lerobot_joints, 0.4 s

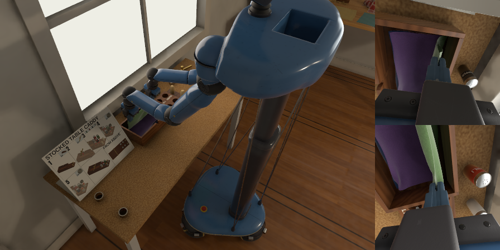R joints -20 32 54 -4 -77 -70, 624 -35 883, 16 -1 -99, 99 0 16, 2. L joints -5 26 65 -1 -81 96, 624 168 885, 17 0 -99, 99 0 17, 2. Torso joints 786. Base. Camera -267 911 2050, 37 -57 -74, -83 -55 1
{"right_j1.pos": -19.7, "right_j2.pos": 32.3, "right_j3.pos": 53.7, "right_j4.pos": -3.6, "right_j5.pos": -77.2, "right_j6.pos": -69.7, "right_grip.pos": 2, "left_j1.pos": -5.4, "left_j2.pos": 25.7, "left_j3.pos": 64.9, "left_j4.pos": -1.0, "left_j5.pos": -81.0, "left_j6.pos": 95.6, "left_grip.pos": 2, "t1.pos": 785.8, "forward.pos": 0.0, "left.pos": 0.0, "turn_left.pos": 0.0}

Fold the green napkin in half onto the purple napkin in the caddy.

{"right_j1.pos": -20.4, "right_j2.pos": 29.2, "right_j3.pos": 55.6, "right_j4.pos": -3.2, "right_j5.pos": -77.4, "right_j6.pos": -69.0, "right_grip.pos": 0, "left_j1.pos": -5.5, "left_j2.pos": 22.9, "left_j3.pos": 66.0, "left_j4.pos": -0.8, "left_j5.pos": -81.0, "left_j6.pos": 95.7, "left_grip.pos": 0, "t1.pos": 785.7, "forward.pos": 0.0, "left.pos": 0.1, "turn_left.pos": 0.0}
